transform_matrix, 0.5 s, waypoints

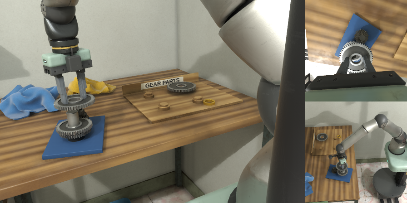R 573 179 131, 0 0 -100, 29 -96 1, 43. Base. Camera -121 258 357, 85 -38 -35, -42 -90 -5
matrix: 0.957 0.290 0.003 0.573 0.290 -0.957 -0.004 0.179 0.002 0.005 -1.000 0.131; gripper: 0.043
base: 0.000 0.000 0.000

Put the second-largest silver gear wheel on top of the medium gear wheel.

matrix: 0.956 0.293 0.005 0.570 0.293 -0.956 -0.001 0.192 0.005 0.002 -1.000 0.119; gripper: 0.028
